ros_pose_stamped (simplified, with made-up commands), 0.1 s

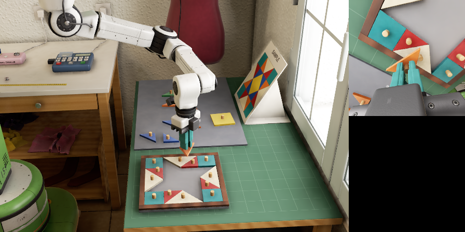R 730 -231 810, -1 1 -100, -72 -70 0, 10. Base. Camera 653 -1467 1652, 3 86 -51, 100 -5 -3
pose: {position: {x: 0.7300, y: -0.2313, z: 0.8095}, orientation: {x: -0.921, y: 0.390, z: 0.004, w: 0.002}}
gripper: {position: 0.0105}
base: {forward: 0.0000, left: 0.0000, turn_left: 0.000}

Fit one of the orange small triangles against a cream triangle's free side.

pose: {position: {x: 0.7588, y: -0.2722, z: 0.8061}, orientation: {x: -0.873, y: 0.488, z: 0.000, w: 0.000}}
gripper: {position: 0.0005}
